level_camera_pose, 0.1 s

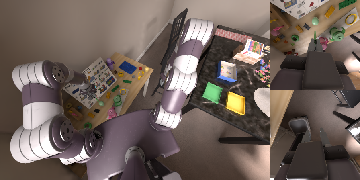R 238 690 431, 0 100 1, 95 0 32, 35. L -315 683 308, -1 100 -1, 95 1 32, 8. Base. Camera 939, 0 89 46, 100 0 0
R560672358500600501595500532035 L421671327499600499595501532008 B500500500

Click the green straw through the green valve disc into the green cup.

L437668330500600499595500532000
